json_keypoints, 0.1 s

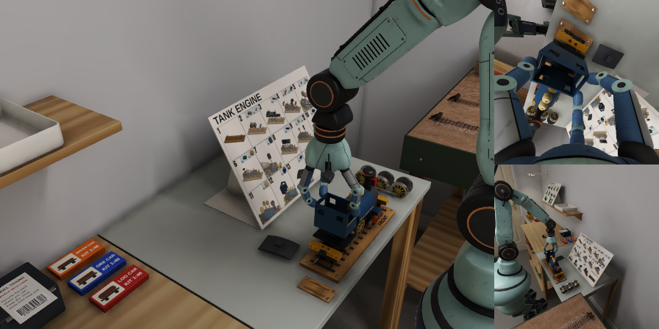R 268 -120 155, 1 -2 -100, 92 -39 2, 64, tips 0 -71 146, 20 14 147, -20 14 147. Base. Camera 191 708 744, 24 -82 -52, -96 -26 -3
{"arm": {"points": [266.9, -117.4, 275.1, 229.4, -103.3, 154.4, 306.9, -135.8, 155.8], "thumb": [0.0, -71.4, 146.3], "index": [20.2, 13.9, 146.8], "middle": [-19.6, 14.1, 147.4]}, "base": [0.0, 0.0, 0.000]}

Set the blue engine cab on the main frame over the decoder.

{"arm": {"points": [266.9, -117.4, 270.1, 236.3, -106.2, 149.5, 300.0, -132.9, 150.7], "thumb": [0.0, -58.2, 148.3], "index": [19.8, 6.6, 145.3], "middle": [-19.1, 6.6, 146.2]}, "base": [0.1, 0.0, 0.000]}
